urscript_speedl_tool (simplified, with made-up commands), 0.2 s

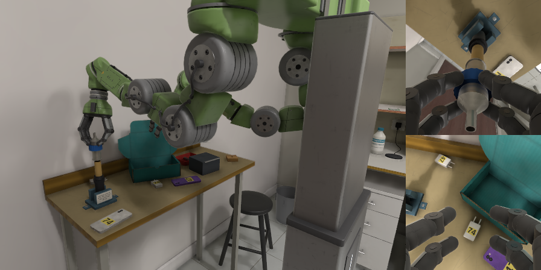R -176 248 1007, -51 82 25, 45 0 89, 35, tips 18 -26 147, 18 25 147, -18 26 147, -18 -25 146. L -374 257 864, -5 97 -25, 100 6 1, 14, tips 21 12 144, 18 -18 146, -18 -18 146, -18 17 146. Base. Camera 492, 0 25 97, 100 -2 0

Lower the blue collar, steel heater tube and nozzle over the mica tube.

right: speedl(in_tool([0.000, 0.000, 0.000, 0.00, 0.00, 0.00]), a=5)
right: rq_move(185)
right: set_thumb([0.000, 0.000, 0.000])
right: set_index([0.000, 0.000, 0.000])
right: set_middle([0.000, 0.000, 0.000])
right: set_ring([0.000, 0.000, 0.000])
left: speedl(in_tool([0.006, 0.005, 0.024, 0.00, 0.00, 0.00]), a=5)
left: rq_move(254)
left: set_thumb([0.000, 0.000, 0.000])
left: set_index([0.000, 0.000, 0.000])
left: set_middle([0.000, 0.000, 0.000])
left: set_ring([0.000, 0.000, 0.000])
set_base([0.000, 0.000, 0.00])
